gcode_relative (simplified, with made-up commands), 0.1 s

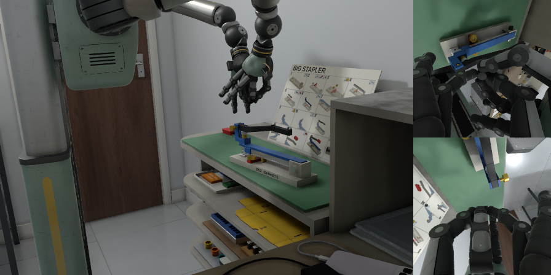R 486 78 988, -13 35 -93, -99 -6 12, 13, tips 0 -16 144, 23 89 140, 0 15 146, -23 89 140. L 487 86 989, -5 -61 -79, 12 -79 60, 13, tips 0 16 145, 23 -77 145, 0 -14 146, -23 -79 145. Base. Camera 30 -1125 1203, 24 94 -25, 96 -26 -6

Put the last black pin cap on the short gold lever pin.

T1 G91 G1 X0.0 Y0.0 Z0.0 A0.0 B0.0 C0.0 S0.0
T2 G91 G1 X0.0 Y0.0 Z0.0 A0.0 B0.0 C0.0 S14.1
